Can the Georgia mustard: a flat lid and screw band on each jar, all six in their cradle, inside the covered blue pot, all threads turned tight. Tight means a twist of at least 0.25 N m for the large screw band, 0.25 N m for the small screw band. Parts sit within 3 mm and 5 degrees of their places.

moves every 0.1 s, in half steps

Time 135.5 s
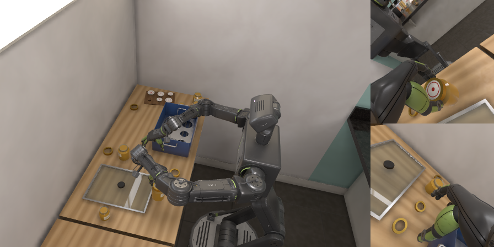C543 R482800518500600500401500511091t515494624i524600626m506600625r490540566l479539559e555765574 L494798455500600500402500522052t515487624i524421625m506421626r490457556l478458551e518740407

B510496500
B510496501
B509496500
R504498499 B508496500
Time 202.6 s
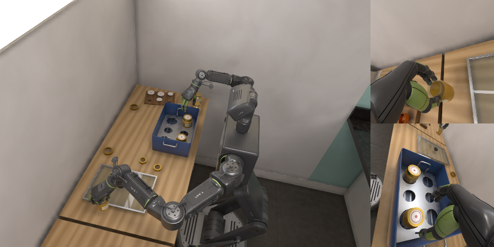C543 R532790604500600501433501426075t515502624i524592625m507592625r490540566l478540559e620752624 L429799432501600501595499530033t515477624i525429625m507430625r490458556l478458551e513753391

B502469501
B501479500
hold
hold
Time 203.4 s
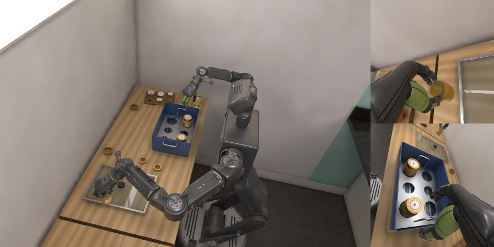C543 R533791613500600500433500426075t515502624i524592625m507592625r490540566l478540559e621752633 L431799440501600500595499530033t515477624i525429625m507430625r490458556l478458551e514753400

hold
hold
hold
hold
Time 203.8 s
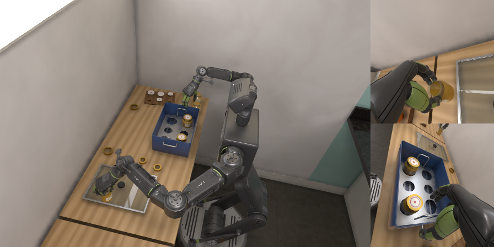C543 R534791615500600500433500426075t515502624i524592625m507592625r490540566l478540559e621752633 L431798442500600500595500530033t515477624i525429625m507430625r490458556l478458551e514753400

Rm500499500 L502498498
Rt500497500i498504500m499486497
Rt500492500i495509500m498468484
Rt500488499i494511499m499457461
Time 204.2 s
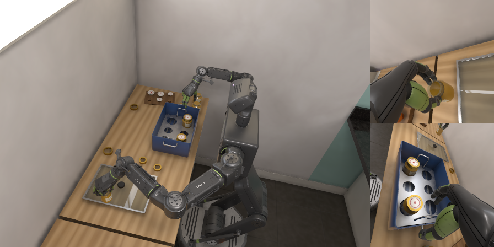C543 R534791615500600500433500426073t515498624i521596625m505575620r490540566l478540559e621752633 L431798442500600500595500530033t515477624i525429625m507430625r490458556l478458551e514753400

Rt500489499i494508499m501469456 Lt504472491i497516496m499514495r500499500l500500499
Ri496505499m501486469
hold
Rm500499495
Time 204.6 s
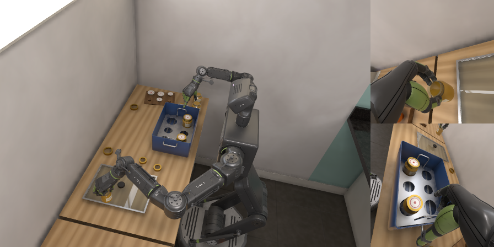C543 R534791615500600500433500426072t515487623i515605624m506544577r490540566l478540559e621752633 L431798442500600500595500530033t516477624i524429625m506431625r490457556l478458551e514753400

hold
R495500507t500514502i500489501 L509498506
R483504518500504500500t500515502i500488501 L524500516
R468508533500514500500t500513501i500488499 L543502530
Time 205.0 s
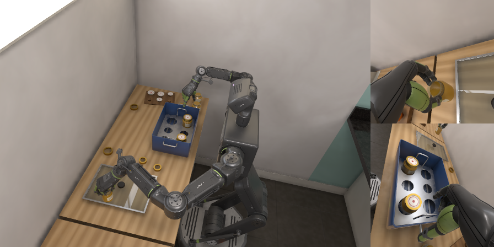C543 R532792617500600500432500427056t515498625i515594626m506544574r490540566l478540559e620751633 L433799444500600500595500530033t517477624i523429625m506431625r490457556l478458551e514753400

R455510548500526500500i499489490 L562506544
R447512558500540500500t500502498i500487482 L574508554
R443514561502552502500t500505494i501489485 L582510561t501471491
R443514559502560502500t501511486i501498492 L587510564
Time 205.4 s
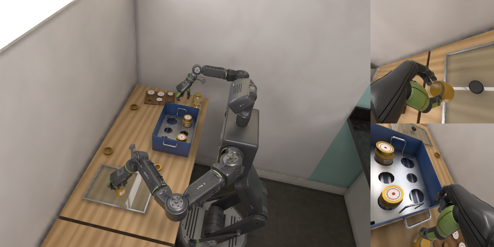C543 R521795628501600499415500448040t515506623i516578609m506544574r490540566l478540559e614749635 L447801455500600500595500530033t517477624i523429625m506431625r490457556l478458551e515755399

R443512559500562502500t501511484i501498498 L589510564e490504512
R441512559500562502500t500508492 L587510564e485504517
R441514561502560502500t499504503i501492498m500500498r500500498l501500499 L587510564e479512529
R441514561502560500500t500501497i500499500m501500500r499500500l501499501 L587512564e475514536
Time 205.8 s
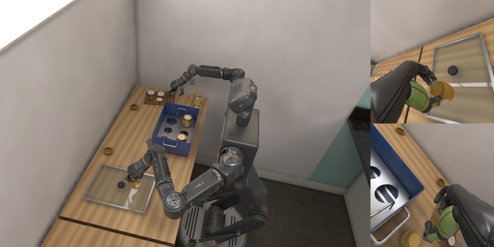C543 R508798641500600499401500490027t516517611i517575607m506544574r490540566l478540559e606747636 L466803469500600500595500530033t516477624i523429625m506431625r490457556l478458551e513757402

R441512561502562502500t500502498i500496499m500500499r500500499l501500500 L587510566
R443514559502562502500t500499495i499503501m500500501r500500501l500500501 L587510566
R442518557502562502500t499497500i500501500 L589510564e465510566
R442522557502562502500t500499498i499503501e421484494 L589512564502500500500e461484577
